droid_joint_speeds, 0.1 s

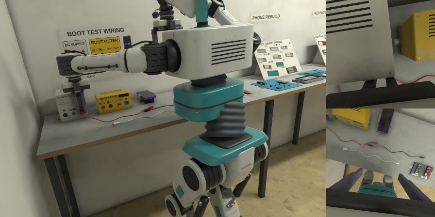R joints 124 12 -83 100 -54 97 -87, 305 9 299, 0 0 -100, 0 -100 0, 128. L joints 89 53 -94 66 91 -85 5, 553 426 50, 1 0 -100, -14 -99 0, 22. Torso joints 328. Base. Camera -615 603 424, 81 -47 -34, -52 -85 -8

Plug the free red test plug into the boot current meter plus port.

[0.00, 0.00, 0.00, 0.00, 0.00, 0.00, 0.00, 0.00, 0.08, 0.03, 0.03, 0.06, 0.00, -0.10, 0.02, 0.83, 0.000, 0.000, 0.000, 0.00]
